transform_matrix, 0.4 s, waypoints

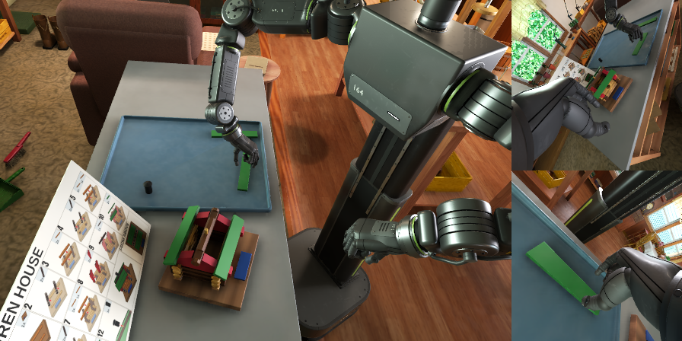R 314 -245 60, 12 16 -98, -79 61 0, 27, tips 12 12 104, 12 67 105, 6 37 62, -8 34 56, -18 33 50. L 408 256 326, 4 1 -100, -42 91 -1, 17, tips 12 -18 104, 12 -60 105, 6 -36 62, -8 -34 55, -18 -33 50. Base. Camera 793 385 861, -44 -53 -72, -83 55 11
right matrix: -0.598 -0.792 0.124 0.314 -0.775 0.611 0.162 -0.245 -0.204 0.001 -0.979 0.060; gripper: 0.027; thumb: 0.012 0.012 0.104; index: 0.012 0.067 0.105; middle: 0.006 0.037 0.062; ring: -0.008 0.034 0.056; little: -0.018 0.033 0.050
left matrix: -0.908 -0.417 0.036 0.408 -0.417 0.909 0.009 0.256 -0.037 -0.007 -0.999 0.326; gripper: 0.017; thumb: 0.012 -0.018 0.104; index: 0.012 -0.060 0.105; middle: 0.006 -0.036 0.062; ring: -0.008 -0.034 0.055; little: -0.018 -0.033 0.050
base: 0.000 0.000 0.000

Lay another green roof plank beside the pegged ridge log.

right matrix: -0.597 -0.792 0.128 0.314 -0.775 0.611 0.164 -0.244 -0.208 -0.001 -0.978 0.019; little: -0.018 0.033 0.051
left matrix: -0.908 -0.417 0.036 0.408 -0.417 0.909 0.010 0.256 -0.037 -0.006 -0.999 0.326; index: 0.012 -0.061 0.105; ring: -0.009 -0.034 0.055
